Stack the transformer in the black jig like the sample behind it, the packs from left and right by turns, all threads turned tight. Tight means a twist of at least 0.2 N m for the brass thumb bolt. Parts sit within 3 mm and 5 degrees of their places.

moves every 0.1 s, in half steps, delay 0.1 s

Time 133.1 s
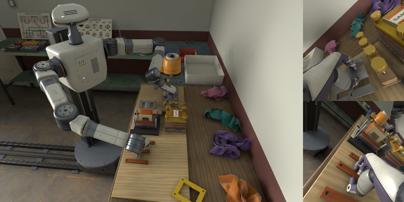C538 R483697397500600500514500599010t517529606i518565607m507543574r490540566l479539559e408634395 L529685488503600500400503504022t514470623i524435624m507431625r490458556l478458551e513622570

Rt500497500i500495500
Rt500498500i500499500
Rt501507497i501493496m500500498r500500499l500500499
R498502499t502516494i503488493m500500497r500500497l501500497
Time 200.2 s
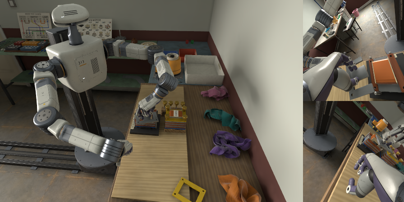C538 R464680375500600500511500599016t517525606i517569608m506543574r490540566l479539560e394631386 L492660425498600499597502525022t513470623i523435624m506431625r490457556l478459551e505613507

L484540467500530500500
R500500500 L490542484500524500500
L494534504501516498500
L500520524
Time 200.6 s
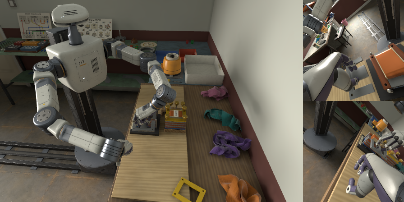C538 R464680375500600500511500599016t517525606i517569608m506543574r490540566l479539560e394631386 L489669418498600500600502502022t513470623i523435624m506431625r490457556l478459551e494618493

L503510532498502499500e532500536
L504502524e524498529
Le508494510
hold
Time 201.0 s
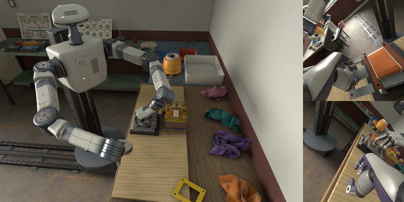C538 R464680375500600500511500599016t517525606i517569608m506543574r490540566l479539560e394631386 L489671423498600500600502500022t513470623i523435624m506431625r490457556l478459551e498618498

L498498499
L499498502
L499500506503500499500
L499502513
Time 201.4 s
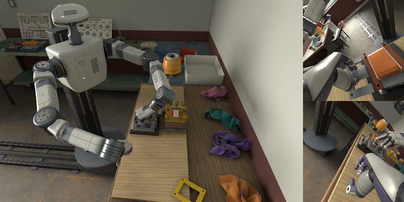C538 R464680375500600500511500599016t517525606i517569608m506543574r490540566l479539560e394631387 L489672423498600500600502500022t513470623i523435624m506431625r490457556l478459551e498618498

L498500519
L500498524
L503498523
L502498519
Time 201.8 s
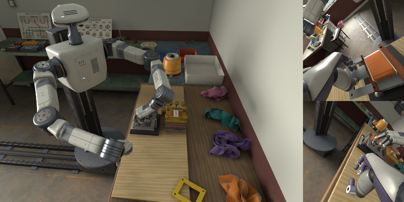C538 R464680375500600500511500599016t517525606i517569608m506543574r490540566l479539560e394631386 L489672427499600501600501500022t513470623i523435624m506431625r490457556l478459551e501618501

L502498521
L501496522
L503498528
L503496528
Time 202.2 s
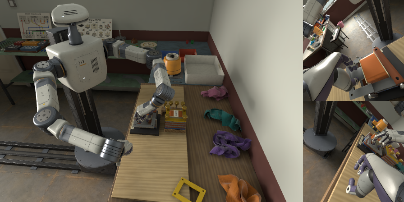C538 R464680375500600500511500599016t517525606i517569608m506543574r490540566l479539560e394631386 L489672431499600501600501500022t513470623i523435624m506431625r490457556l478459551e504619506

L502498519
hold
hold
hold
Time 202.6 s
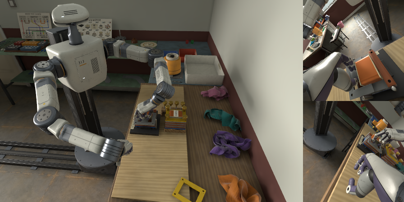C538 R464680375500600500511500599016t517525606i517569608m506543574r490540566l479539560e394631386 L490672435499600501600501500022t513470623i523435624m506431625r490457556l478459551e506619510

hold
L499500502t505471488i499513496
Lt504479493i499508498m499511496r500501502l500501501
L500500500t502497499i500497500m500501499r500501504l501502505
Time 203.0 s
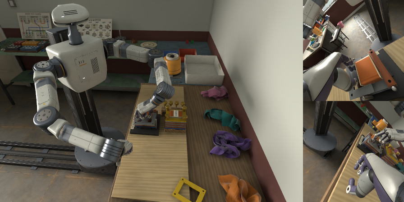C538 R464680375500600500511500599016t517525606i517569608m506543574r490540566l479539560e394631386 L490673435499600501600501500022t513470623i523436624m506431625r490457556l478459551e506619510

Lt502510501i501490501m500494500r500503507
Lt502513501i501488501m500493500r500502508l500501504
Lt501515501m500493501
Lt500508500i500496500l500500502
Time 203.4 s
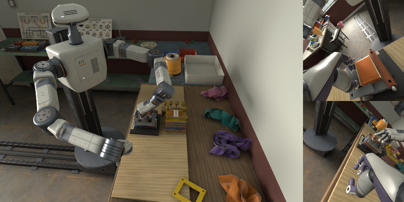C538 R464680375500600500511500599016t517525606i517569608m506543574r490540566l479539560e394631386 L490672435499600501600501500042t515481624i524425625m506425625r490460565l478461556e506619510

Lt500502500m500499500
L500498500t500499500r500500501
L499488497i500501500l500500502
L499480488t500499500
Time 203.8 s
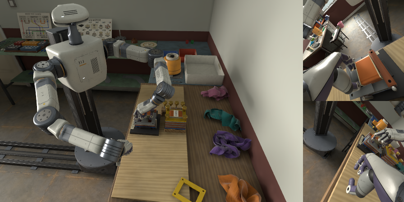C538 R464680375500600500511500599016t517525606i517569608m506543574r490540566l479539560e394631386 L490672435499600501600501500044t515483624i523424625m506424625r490460566l479461558e506619510

L496486470501498498500
L495500454499498497500e473492453
L494508445499498497500
L496510446
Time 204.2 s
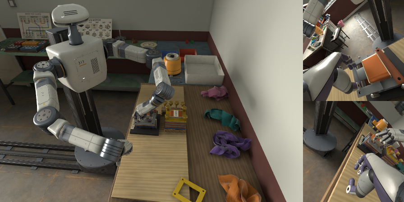C538 R464680375500600500511500599016t517525606i517569608m506543574r490540566l479539560e394631386 L489671428500600501600500501044t515483624i523425625m506424625r490460566l478461559e503617504

L497516463
L500524487498498499500
L503518508
L503508521
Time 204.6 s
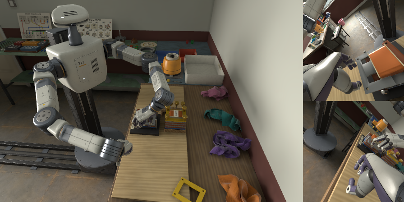C538 R464680375500600500511500599016t517525606i517569608m506543574r490540566l479539560e394631386 L489674422500600500600500502044t515483624i523425625m506424625r490460566l478461559e497619496

L504500526500500500500
L501500527
L504500526
L504500526i501499500
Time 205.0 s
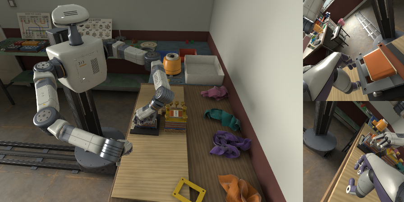C538 R464680375500600500511500599016t517525606i517569608m506543574r490540566l479539560e394631386 L489674427501600500600499502043t514482624i523425625m506424625r490460566l478461559e502620503

L503500521
L501500516
hold
hold
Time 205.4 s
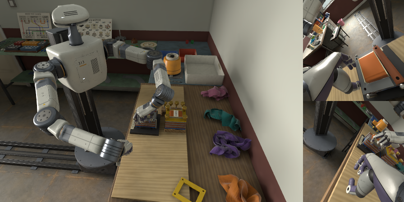C538 R464680375500600500511500599016t517525606i517569608m506543574r490540566l479539560e394631386 L490674431500600500600500502044t514482624i524424625m506424625r490460566l478461559e504620507

Lt502499500
hold
Lt501500500
Rt500498504i500504506m500500504
Rt500488513i500515515m499502521
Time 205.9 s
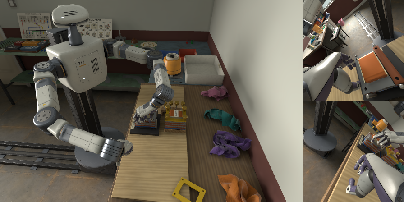C538 R464680375500600500511500599016t517525606i517569608m506543574r490540566l479539560e394631386 L490674431500600500600500502043t515482624i524424625m506424625r490460566l478461559e504620507

Rt502476518i504528517m499523543 Lt500500501
Rt501469513i504528510m500555545
Rt500474504i505518503m501554530
Rt497485499i504507500m501538511 Li499500500
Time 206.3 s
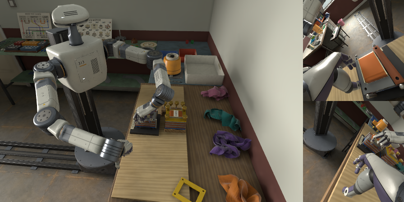C538 R464680375500600500511500599085t518494625i521601625m506587625r490540566l479539560e394631386 L490674431500600500600500502044t515482625i524424625m506424625r490460566l478461559e504620507

Rt497494498i503505499m501519500 Lt500500499
hold
hold
hold
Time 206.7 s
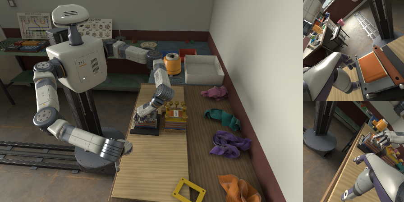C538 R464680375500600500511500599096t516488623i523606624m506606625r490540566l479539560e394631386 L490674431500600500600500502044t515482624i523424625m506424625r490460566l478461559e504620507

Li501500500
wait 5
R515502496500518500500t500501501i500498501m500499500 L501488489t500494500i499503500m500503500
R532502488500538500500 L499474482500496500500t501480497i499510499m500509498r500500498l501500498e491480481
R550504483500558500500 L504452495500488500500t503467490i498516496m499516495r500500497
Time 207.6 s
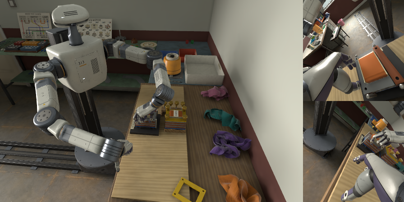C538 R466680375500600500519500598096t515488623i523605625m506606625r490540566l479539560e394632387 L490673429500600500600500503040t515480624i524425625m506425625r490460566l478461559e503618505

R557504480500572500500m500499500 L514440526500476500500t503468489i499518496m499517495r500500497l501500497
R553504485500564500500e491502500 L521454545500466500500t499514503i501495501m500495502r500500501l500500502
R530500492501536498500 L516480533500476500500l500500502
hold
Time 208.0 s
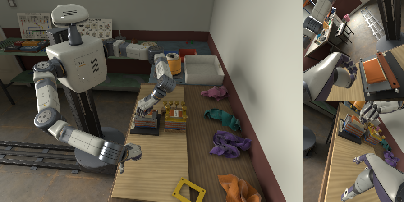C538 R476681372499600500558500582096t515489623i523604625m506605625r490540566l479539560e394632387 L492663434501600500598499520010t516460620i523436624m506435623r490460564l479461558e509613516

Ll500500501
Lt500503500
hold
hold
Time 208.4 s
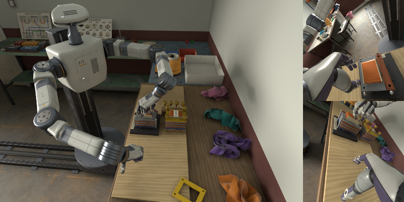C538 R476681371500600501559499580096t515489624i523604625m506605625r490540566l479539560e394632387 L492664434501600501598499521036t515479624i524428625m506428625r490460566l479461559e509613516

R520500496500522500500 L514494528500476500500
R541502488499548502500 L526492558500450500500
R555502486497566501500 L541492589497430501500e540488653
R564502485497574501500 L548496608497418501500e528482675
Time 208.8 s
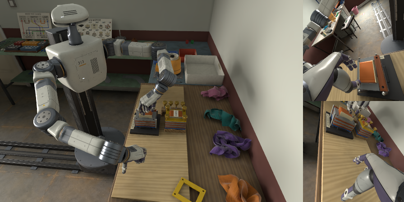C538 R480681370500600501571500570096t515489624i523604625m506605625r490540566l479539560e394632387 L495663440501600501593499537036t515479624i524428625m506427625r490460566l479461559e513613526

R565504479498580499500 L550498613499412502500e509478682
R567506478499582497500 L549502610500412500500e491480669
R568506476499582497500 L549502610500410500500
R567504478500582500500 L550502613499410502500
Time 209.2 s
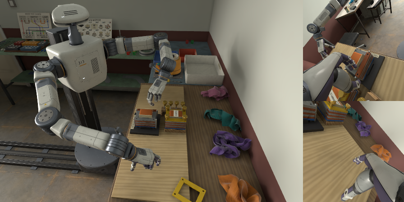C538 R493682366499600500597501523096t515489624i523604625m506605625r490540566l479539560e395632387 L505662462501600500556500583036t515479624i524428625m506427625r490460566l479461559e515609561

R567504478498580499500 L550504613499410502500
R565504479498578499500 L550504611502412501500
R555504481498566499500e568480540 L548502606502414501500
R542502484498552499500e559482540 L547504600500418500500
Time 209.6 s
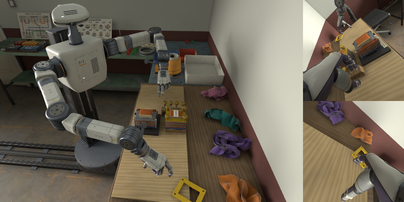C538 R508683361500600501592501461096t515489624i523604625m506605625r490540566l479539560e409628395 L516663488500600500488500599036t515479624i524428625m506427625r490460566l479461559e502610596

R525500489498530499500 L540502586500430500500
L530502564500448500500
L516500533502470501500
L506500511
